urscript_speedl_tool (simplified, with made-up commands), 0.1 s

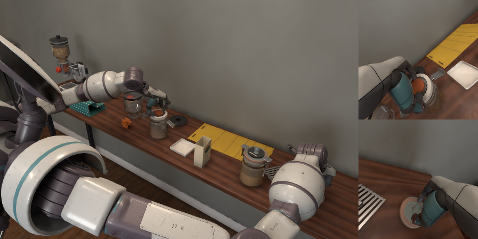R 565 790 747, -1 100 -1, 94 1 34, 24, tips 21 27 153, 22 89 154, 9 54 93. L -99 696 1172, 0 100 0, -74 0 -67, 27, tips 24 -26 133, 25 -91 135, 9 -56 78. Base. Camera 834, 1 53 85, 100 -2 0

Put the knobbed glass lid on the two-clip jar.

right: speedl(in_tool([0.002, 0.000, 0.009, 0.00, 0.00, 0.00]), a=5)
right: rq_move(213)
right: set_thumb([-0.002, 0.016, 0.000])
right: set_index([0.003, -0.012, 0.000])
right: set_middle([0.000, 0.000, 0.000])
left: speedl(in_tool([0.000, 0.000, 0.000, 0.00, 0.00, 0.00]), a=5)
left: rq_move(231)
left: set_thumb([0.000, 0.000, 0.000])
left: set_index([0.000, 0.000, 0.000])
left: set_middle([0.000, 0.000, 0.000])
set_base([0.000, 0.000, 0.00])
